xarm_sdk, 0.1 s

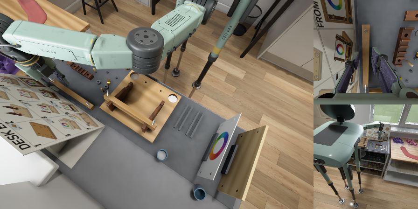R 770 -312 850, 0 0 -100, -100 -3 0, 30. Base. Camera 804 170 1375, -34 -18 -92, -57 82 5
arm.set_servo_cartesian([770.5, -311.5, 849.8, -179.8, 0.2, -88.1])
arm.set_gripper_position(216)
base.move(0.0, 0.0, 0.0)

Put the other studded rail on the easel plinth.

arm.set_servo_cartesian([770.2, -310.5, 824.8, -179.9, 0.2, -88.1])
base.move(-0.1, -0.1, 0.0)
